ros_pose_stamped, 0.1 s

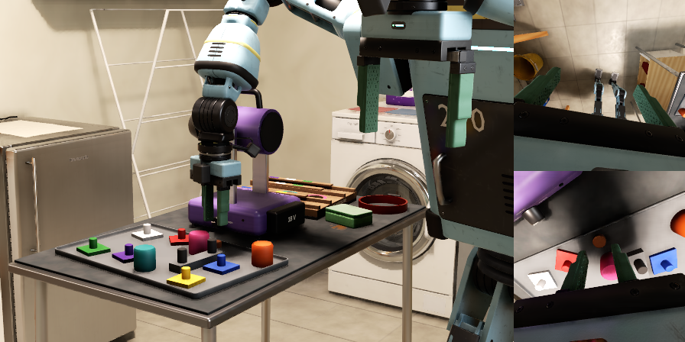R 270 -517 67, 0 0 -100, -4 100 0, 36. L 526 215 360, 1 0 -100, 0 -100 0, 110. Base. Camera 1165 781 483, -60 -78 -20, -79 61 0
right_pose: {position: {x: 0.2704, y: -0.5175, z: 0.0674}, orientation: {x: -0.021, y: 1.000, z: 0.000, w: 0.002}}
right_gripper: {position: 0.0361}
left_pose: {position: {x: 0.5258, y: 0.2147, z: 0.3599}, orientation: {x: 1.000, y: 0.001, z: 0.003, w: 0.000}}
left_gripper: {position: 0.1100}
base: {forward: 0.0000, left: 0.0000, turn_left: 0.000}

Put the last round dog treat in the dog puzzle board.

right_pose: {position: {x: 0.2704, y: -0.5175, z: 0.0622}, orientation: {x: -0.021, y: 1.000, z: 0.000, w: 0.002}}
left_pose: {position: {x: 0.5260, y: 0.2149, z: 0.3595}, orientation: {x: 1.000, y: 0.001, z: 0.002, w: 0.000}}
base: {forward: 0.0000, left: 0.0001, turn_left: 0.000}
